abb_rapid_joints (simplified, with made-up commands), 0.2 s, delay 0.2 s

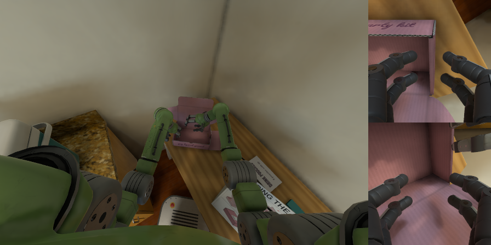R joints -11 3 56 39 65 -101 -43, 581 40 140, 11 59 -80, 5 80 59, 56, tips 19 -37 146, 18 35 147, -18 36 147, -18 -35 146. L joints -4 -25 69 61 40 -111 -50, 517 150 113, 23 -8 -97, 2 100 -8, 35, tips 18 25 147, 18 -25 147, -18 -26 147, -18 25 147. Torso joints 775. Base. Camera 107 12 813, 59 10 -81, 16 -99 0
T_ROB_R: MoveAbsJ [-10.9,3.2,55.7,39.1,65.0,-100.9,-42.6], v10, fine, tool0;
T_ROB_R: g_MoveTo 56.1;
T_ROB_R: Set_thumb [18.8,-36.7,146.4];
T_ROB_R: Set_index [18.4,35.4,146.6];
T_ROB_R: Set_middle [-18.4,35.5,146.8];
T_ROB_R: Set_ring [-18.4,-35.1,146.5];
T_ROB_L: MoveAbsJ [-4.2,-25.0,69.2,60.8,39.6,-110.9,-50.0], v10, fine, tool0;
T_ROB_L: g_MoveTo 34.6;
T_ROB_L: Set_thumb [18.3,25.4,146.7];
T_ROB_L: Set_index [18.4,-25.2,146.7];
T_ROB_L: Set_middle [-18.4,-25.6,146.5];
T_ROB_L: Set_ring [-18.4,25.2,146.9];
Set_torso [775.4];
Set_base [0.0,0.0,0.0];

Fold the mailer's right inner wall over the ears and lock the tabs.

T_ROB_R: MoveAbsJ [-7.1,-9.1,67.1,47.4,58.0,-114.2,-41.1], v300, fine, tool0;
T_ROB_R: g_MoveTo 55.4;
T_ROB_R: Set_thumb [18.8,-35.6,146.4];
T_ROB_R: Set_index [18.4,35.8,146.9];
T_ROB_R: Set_middle [-18.4,35.9,146.8];
T_ROB_R: Set_ring [-18.4,-35.4,146.5];
T_ROB_L: MoveAbsJ [-4.6,-17.6,60.2,55.5,33.9,-101.3,-54.9], v200, fine, tool0;
T_ROB_L: g_MoveTo 34.8;
T_ROB_L: Set_thumb [18.3,25.0,146.6];
T_ROB_L: Set_index [18.4,-25.1,146.6];
T_ROB_L: Set_middle [-18.4,-26.2,147.1];
T_ROB_L: Set_ring [-18.4,25.3,146.8];
Set_base [0.1,0.1,0.0];
